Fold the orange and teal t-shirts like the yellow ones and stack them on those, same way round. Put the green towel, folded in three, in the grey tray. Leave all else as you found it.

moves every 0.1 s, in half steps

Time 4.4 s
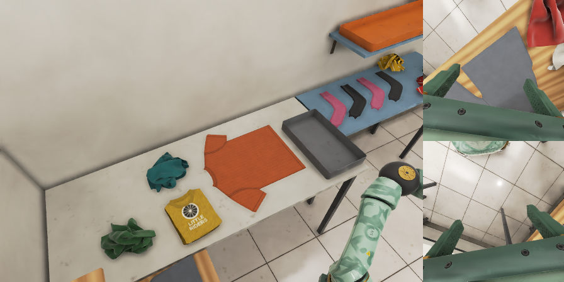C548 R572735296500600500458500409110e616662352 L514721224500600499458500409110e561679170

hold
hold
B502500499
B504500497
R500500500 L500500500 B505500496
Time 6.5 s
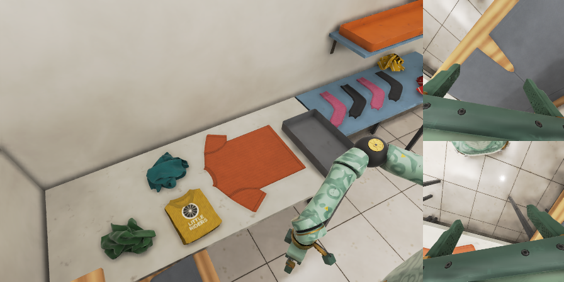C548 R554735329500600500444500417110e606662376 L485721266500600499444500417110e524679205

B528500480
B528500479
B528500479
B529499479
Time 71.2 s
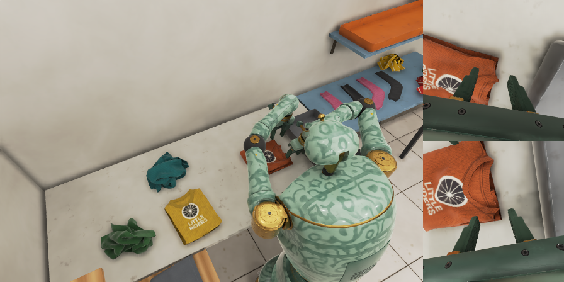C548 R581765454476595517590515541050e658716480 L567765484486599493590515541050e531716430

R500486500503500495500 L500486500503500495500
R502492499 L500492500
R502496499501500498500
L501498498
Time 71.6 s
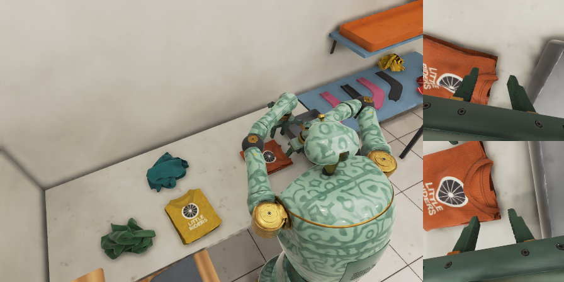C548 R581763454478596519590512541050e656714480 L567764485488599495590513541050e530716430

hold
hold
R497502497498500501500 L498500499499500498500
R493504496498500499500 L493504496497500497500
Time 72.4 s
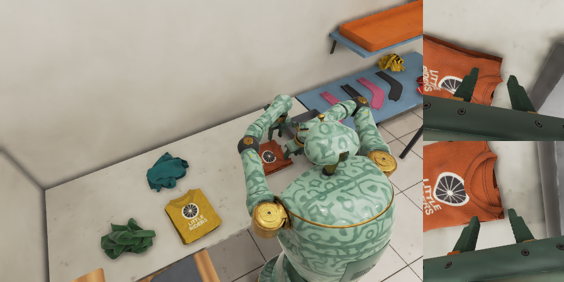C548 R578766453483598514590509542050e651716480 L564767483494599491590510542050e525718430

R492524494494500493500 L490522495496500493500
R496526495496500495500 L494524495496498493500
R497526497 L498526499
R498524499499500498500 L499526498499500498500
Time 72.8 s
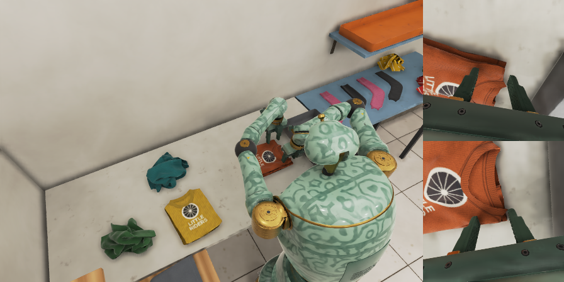C548 R577772452487599512591507542050e647718481 L562772482499599487590506542050e523722430

R499520498 L499520498
R499512498 L499512498
R501506498 L500506500
hold
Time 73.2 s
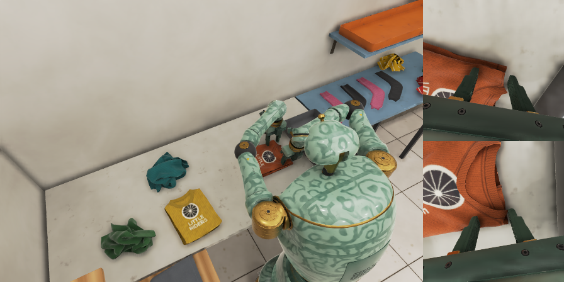C548 R576775452488599511591507542050e647720481 L562775482499599488591506542050e522725430

hold
hold
R500500500 L501500498
R500510500 L501510498
R500518500 L499518498
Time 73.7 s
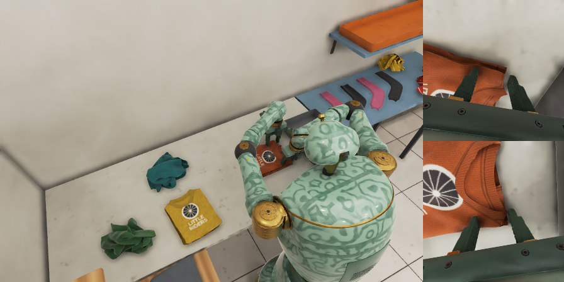C548 R577777452488599511591507542050e647721481 L562777482499599488591506542050e522725430

R500516500 L499516498
R500508500 L499510498
R500504500 L499506498
hold
L502504499
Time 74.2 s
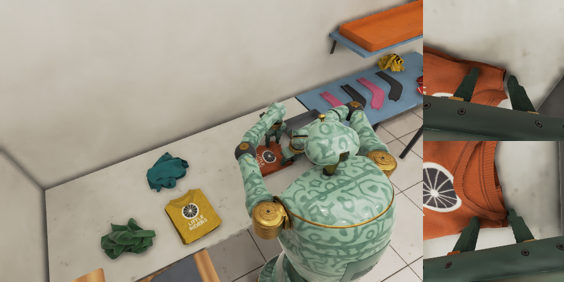C548 R576778452487599511591507542050e647722481 L562778482499599488591506542050e522727429

R500504500 L502506499
hold
hold
hold
R500504500502500499495 L499504498501500498494
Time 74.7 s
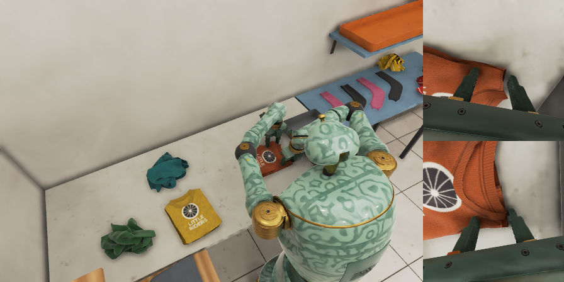C548 R576778452487599511591507542050e647722481 L562779482498599488591507542050e523727429

R498504499
R496506499499500498495 L498506499499500498494
R496504499 L497506497
R498504499499500498494 L495506497500500500495
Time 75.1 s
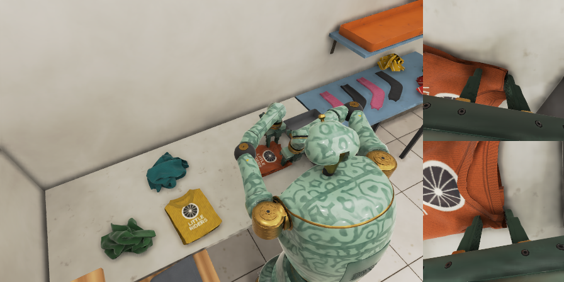C548 R576778452487599511591507542040e646722481 L562779482499599488591506542039e521727429

R496504499 L495504497
R496506499502500499495 L495506497499500498495
R495504497 L493506498
R495504497499500498494 L495506497499500498494
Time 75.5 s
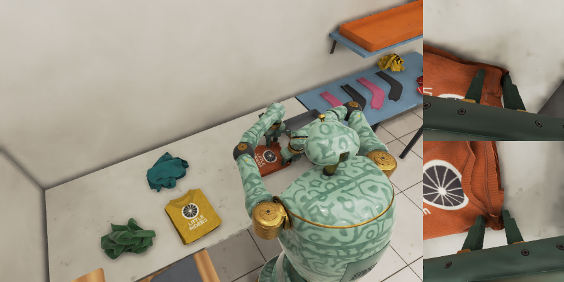C548 R575778451487598512590507542031e645722481 L561778481499599488591506542030e520727429

R495506497 L495506497
R495506497499500498494 L495506497500500500494
L493506498
R496504499500500500493 L493506498500500500494
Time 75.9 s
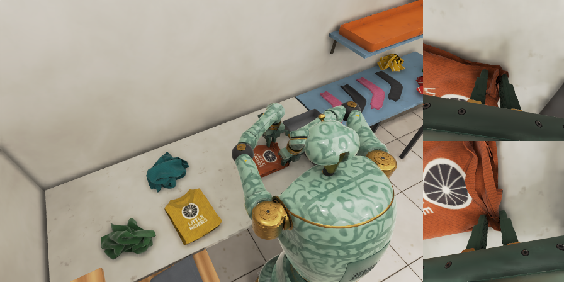C548 R574778451487599511590507542021e644722481 L560778481499599488591506542020e519727429

R495504497 L493506498
R495506497499500498492 L493506498500500500494
R495506497 L493506496
R495504497499500498493 L494506495500500500495
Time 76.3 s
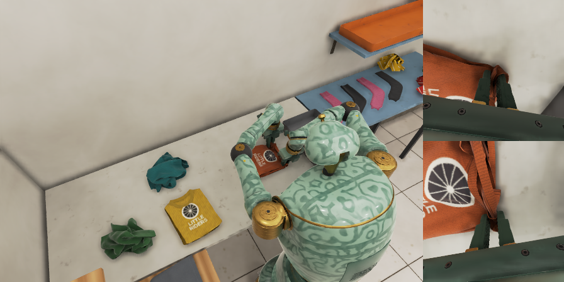C548 R573778450487599511590507542014e643722481 L559778481499599488591506542012e518727429

R495504497 L495506497
R495506497500500500494 L493506498
R495506497500500500494 L493506496
R496506495499500498494 L493506496
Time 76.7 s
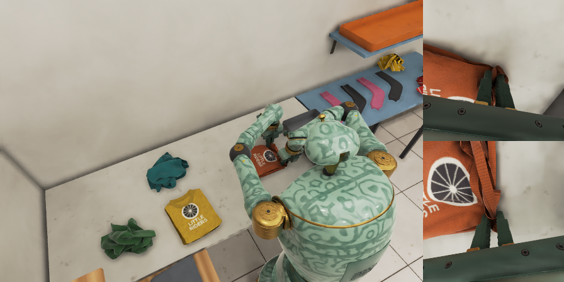C548 R572777450487598512591507542012e641722481 L558778480499599488591506542008e516727428

R497504497
hold
hold
R499506498
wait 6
R499504498 L496504499
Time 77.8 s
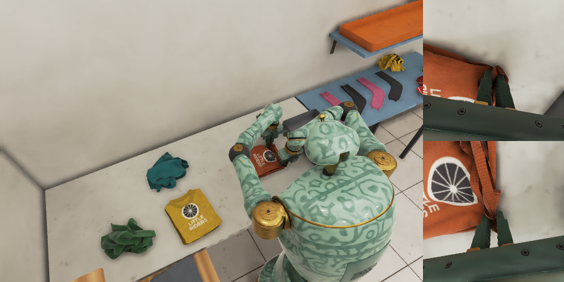C548 R572777450488599512591506542012e640722481 L558778480499599488591506542008e516727428

R499500498 L496500499
R499496498 L498496499
R499490498 L498490499499500498500
R498484499 L498482499
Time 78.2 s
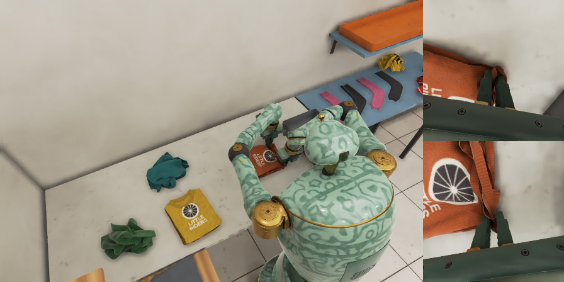C548 R571776450488599512591506542012e640721481 L557777480499599488591506542007e515726428

R497480497 L498476499
R497474497 L498472499
R494468495499500498500 L495468497502500499500
R490464495 L492464494
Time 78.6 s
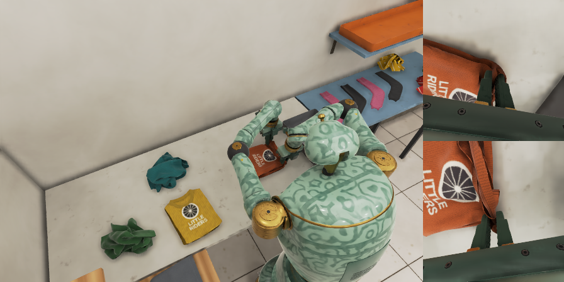C548 R571771449489599511591506542012e639718481 L556772480500599488591505542007e514723428

R485458492 L485456492
R483452491502500499500 L483450491499500498500
R483450491 L481450491
R483454491499500498500 L483456491
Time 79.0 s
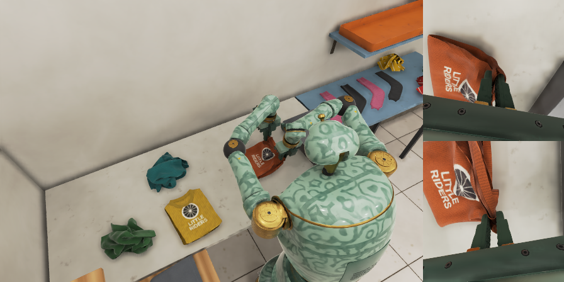C548 R567761448489599512591504542012e634711480 L553762478501599489591504542007e510717427

R486466494 L487466491
R493480496 L492478494
R497490497 L497490497
hold
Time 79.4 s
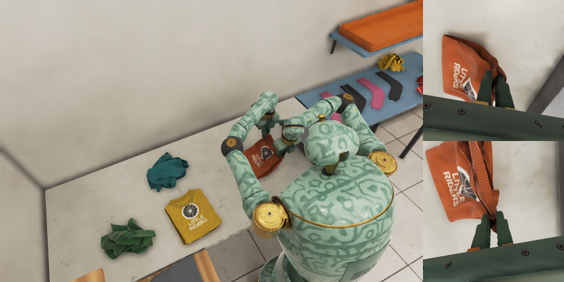C548 R565756447490599512591504542012e632708479 L551757477501599488591504542007e508713426

hold
L500500500502500499500
hold
hold
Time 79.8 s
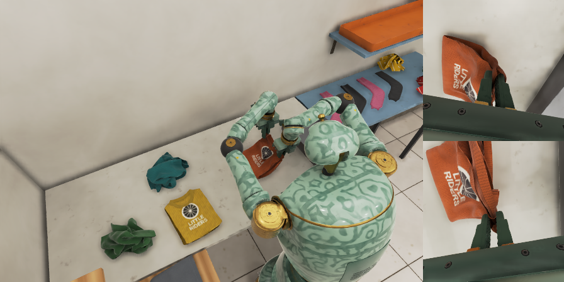C548 R565756447490599512591504542012e632708479 L551757477501599489591504542007e508713426

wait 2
R499496498 L501494498
R501486498502500499500e502482493 L501484498e505484494
R501472498e507462488 L501468498e510470491
R501458496502500501500e512450484 L503454495e515460487
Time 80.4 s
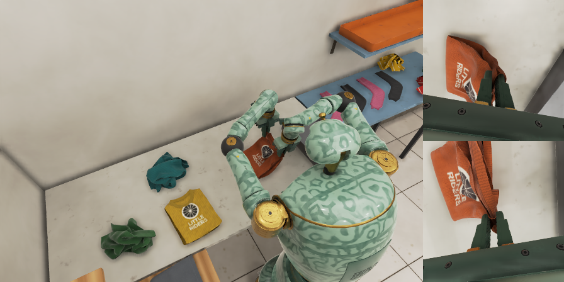C548 R565753447491599513591503542012e632704477 L551753477501599489591504542007e509710425

R501450498e513446481 L501450496e517454487
R502444499e513442481 L500444500e519450486
R501454498e510452485 L500454500e517460489
R499462498e508460485 L502464499502500499500e516466489
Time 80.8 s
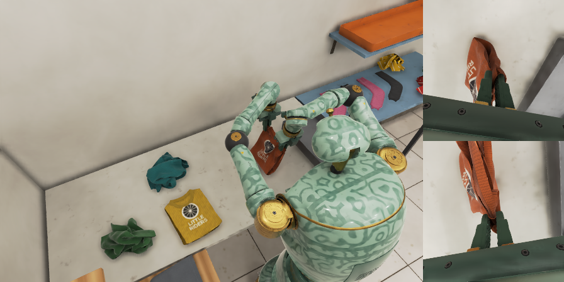C548 R565742446490599513591504542012e635692474 L551742477501599489591504542007e513700422

R500462500e508458485 L500462500e517464489
R501454498e509452483 L499454498e521458487
R501452498e509448483 L501452498e522458489
R500456500e510452485 L502458499e522460489
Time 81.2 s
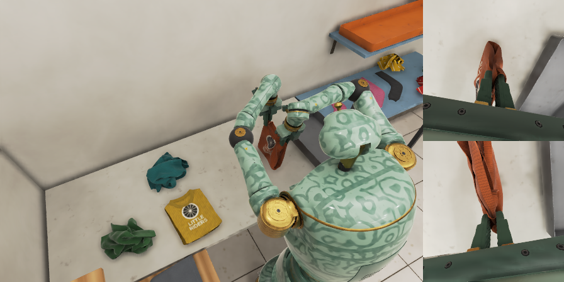C548 R565733446490599513591504542012e636682470 L551733477501599490591503542007e517691419

R500458500e508452485 L500458500e524460491
R500456500e508452485 L498456501e524460491
R500454500e508450485 L500454500e526460490
R500458500e506452486 L499460498e527462492
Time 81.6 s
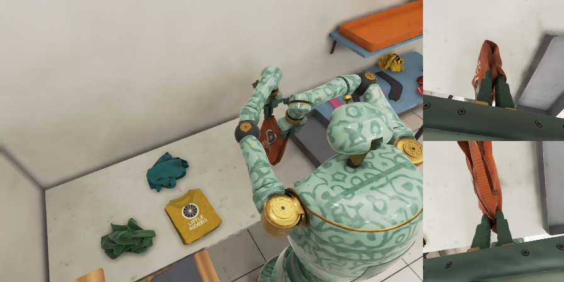C548 R565724447490599513591504542012e638671467 L551724477501599490591503542007e522683417

R500466500e507456488 L500466500e527466492
R500476500498500501500e505468490 L500478500500500500500e524478495
Le512496499
L500500500
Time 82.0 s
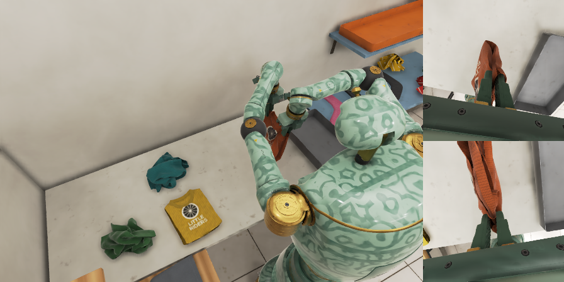C548 R565719447490599512591504542012e639665465 L551719477502599489591503542007e527678416

R498500501
hold
hold
hold
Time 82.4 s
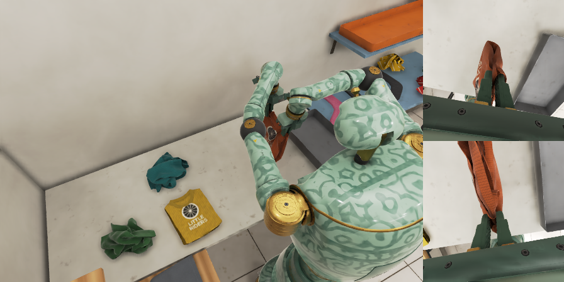C548 R565719447490599512591504542012e639665465 L551719477501599489591503542007e526679416

L500498500498500501500
R499498498500498500500 L497498497498498501500
R498498494500496500500 L494498493500496500500
R495498491500492500500 L486498488500492500500
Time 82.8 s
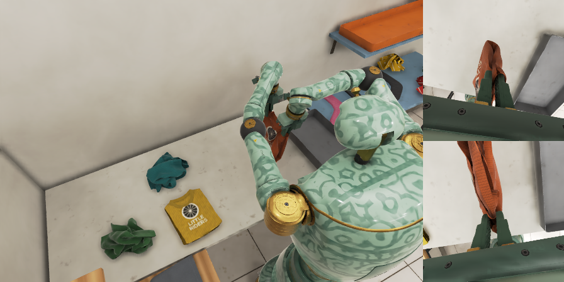C548 R565719447490599512590504543012e639665465 L550719477501599489590504543007e526678416

R492498488500488500500 L480498481500488500500
R491500484500484500500 L474498476500484500500
R489500483500480500500 L471500471500480500500
R486500481500478500500 L466500468500480500500
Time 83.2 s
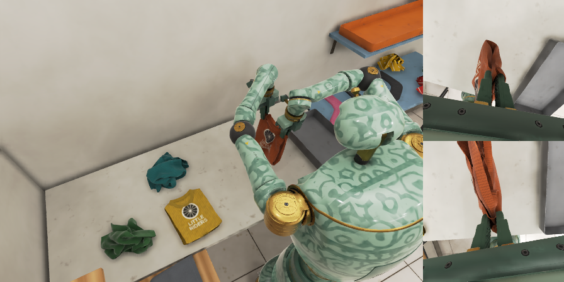C548 R563719444489599511585504553012e637665464 L545719472502599489584504553007e515679413

R486498481500478500500 L465498467500478500500
R486498481500478500500 L464498465499478498500
R486500481500480500500 L466498464499478498500
R486500481500480500500 L467500466498478501500
